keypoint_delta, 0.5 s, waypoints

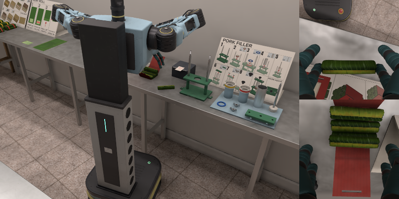R 21 773 1610, 7 99 13, -87 0 50, 112, tips 19 -66 131, 19 66 131, -19 66 132, -19 -66 131. L -244 753 1602, -4 99 -13, -95 0 32, 93, tips 19 54 131, 19 -55 131, -19 -55 131, -19 54 131. Base. Camera 1639, 0 55 83, 100 0 0

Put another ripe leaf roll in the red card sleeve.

R519455417502502547468503429t500500500i500501500m500499500r500499500 L536478466485494470494493469t500500500i500500499m500503501r500497500 B500500500
